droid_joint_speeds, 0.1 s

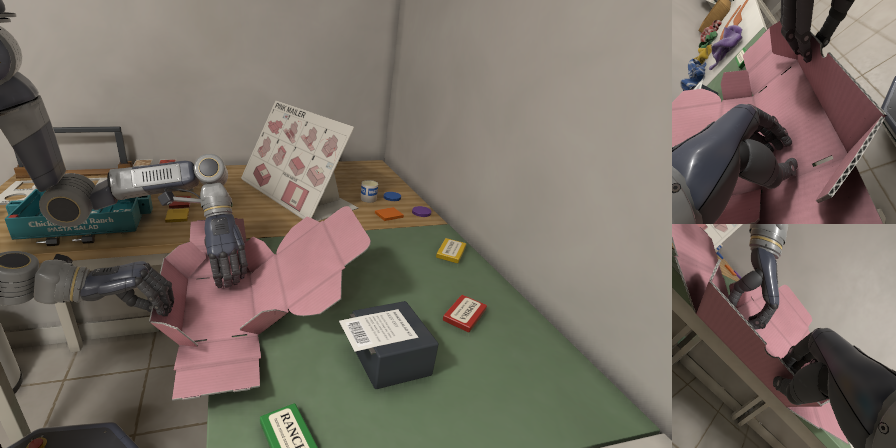R joints -28 -18 -28 96 -85 -46 75, 366 17 45, 61 -4 -79, 76 30 57, 0, tips 15 40 124, 20 53 125, 4 51 124, -12 48 121, -27 50 109. L joints 19 17 -15 80 41 -89 -81, 456 144 17, 4 0 -100, -20 98 0, 19, tips 16 -31 123, 21 -63 124, 4 -66 125, -12 -67 122, -28 -69 109. Torso joints 621. Base. Camera 579 -648 554, 14 88 -45, 99 -14 4

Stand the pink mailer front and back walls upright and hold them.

[0.00, 0.00, 0.00, 0.00, 0.00, 0.00, 0.00, 1.00, 0.015, -0.096, 0.036, 0.001, 0.065, 0.025, -0.001, 0.030, 0.011, -0.003, 0.015, 0.009, 0.000, 0.000, 0.000, 0.00, 0.00, 0.00, 0.00, 0.00, 0.00, 0.00, 0.70, 0.000, 0.000, 0.000, 0.000, 0.000, 0.000, 0.000, 0.000, 0.000, 0.000, 0.000, 0.000, 0.000, 0.000, 0.000, 0.000, 0.000, 0.000, 0.00]
